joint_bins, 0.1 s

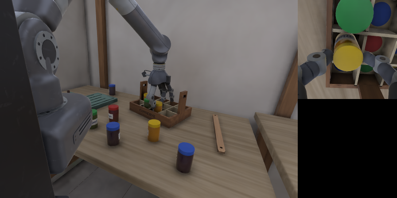R joints 1 43 -47 108 31 53 -42, 491 -330 95, 5 -4 -100, 73 -68 7, 47, tips 0 -35 176, 30 94 176, 0 35 178, -30 95 176. Torso joints 761. Base. Camera -227 -222 364, 94 -8 -33, -7 -100 5

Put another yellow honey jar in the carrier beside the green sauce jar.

127 126 126 128 125 131 129 86 128 127 128 128 128 128 128 129 128 128 128 128 128 128 128 128
